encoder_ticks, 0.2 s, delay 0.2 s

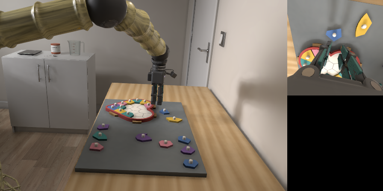R joints 112 36 49 85 -68 -65 -101, 857 -268 886, 0 0 -100, -67 -74 0, 30. Torso joints 616. Base. Camera 164 -1203 1310, 52 79 -33, 84 -54 4
3322,2461,2601,3011,1275,1306,905,30,616,0,0,2048

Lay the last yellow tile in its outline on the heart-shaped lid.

3313,2510,2589,2970,1274,1299,811,30,614,0,0,2048
